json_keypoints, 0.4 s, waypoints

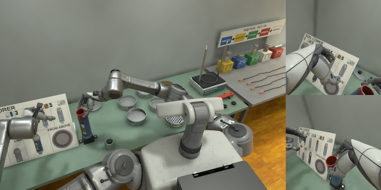R 505 361 975, -25 58 -77, 91 41 1, 23, tips 14 24 134, 16 79 135, 7 49 68, -12 46 60. L 467 511 1032, 57 -48 -67, -64 -77 0, 62, tips 12 -12 134, 25 -90 136, 7 -90 135, -11 -43 71. Base. Camera -304 260 1711, 75 -20 -63, -26 -97 1
{"right": {"points": [534.6, 291.1, 1068.4, 484.9, 352.0, 975.2, 524.5, 369.6, 975.6], "thumb": [14.2, 24.0, 133.7], "index": [16.1, 78.6, 135.4], "middle": [6.8, 48.6, 67.6], "ring": [-11.6, 46.3, 60.1]}, "left": {"points": [399.3, 568.3, 1112.5, 440.9, 479.4, 1032.2, 493.6, 542.1, 1031.8], "thumb": [12.3, -11.9, 133.8], "index": [25.3, -89.8, 135.6], "middle": [6.8, -90.2, 135.4], "ring": [-10.9, -43.4, 71.0]}, "base": [0.0, 0.0, 0.000]}

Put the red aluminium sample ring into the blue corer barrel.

{"right": {"points": [541.7, 278.3, 1050.1, 494.7, 351.3, 966.1, 520.3, 362.6, 966.3], "thumb": [14.2, 41.0, 129.7], "index": [18.3, 61.6, 131.1], "middle": [6.5, 47.8, 68.2], "ring": [-11.6, 45.9, 60.6]}, "left": {"points": [399.4, 568.2, 1112.5, 440.9, 479.3, 1032.2, 493.7, 542.1, 1031.8], "thumb": [12.1, -11.9, 133.8], "index": [25.4, -89.6, 135.6], "middle": [6.9, -90.0, 135.4], "ring": [-11.0, -44.0, 71.0]}}
